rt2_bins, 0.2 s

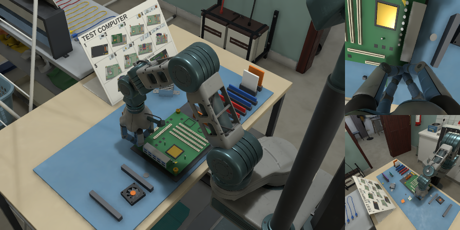R 487 157 61, 0 0 -100, 54 84 0, 0, tips 0 -7 155, 13 0 158, 0 10 157, -12 0 159. Base. Camera -167 724 1070, 46 -52 -72, -75 -66 1

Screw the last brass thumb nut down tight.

0 128 128 128 128 128 36 255 128 130 127 126 128 127 128 126 127 130 128 127 128 128 128
